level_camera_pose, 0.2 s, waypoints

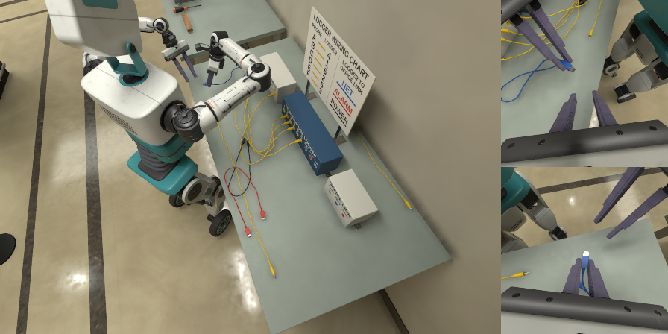R -272 883 974, -39 92 3, 6 -1 100, 16. L -372 882 1020, 34 87 -37, -74 0 -68, 38. Base. Camera 973, -6 88 47, 100 7 0
R432721494461592503506499600016 L407721505534587463426500432038 B500500500

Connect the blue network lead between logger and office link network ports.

R430720489464592515539500592000
